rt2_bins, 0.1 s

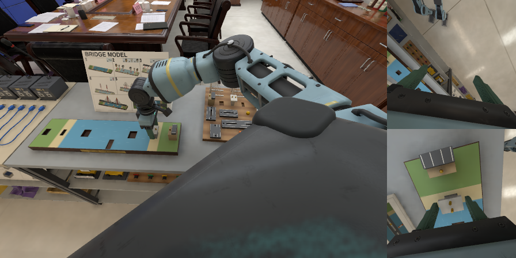R 562 -162 869, 0 1 -100, -76 65 1, 64. L 358 303 1181, 0 0 -100, 0 100 0, 110. Base. Head -38 51. Camera 127 -47 1389, 50 -39 -78, -61 -79 0

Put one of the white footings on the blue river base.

0 127 127 133 128 128 128 107 128 128 128 128 128 128 0 128 128 128 128 128
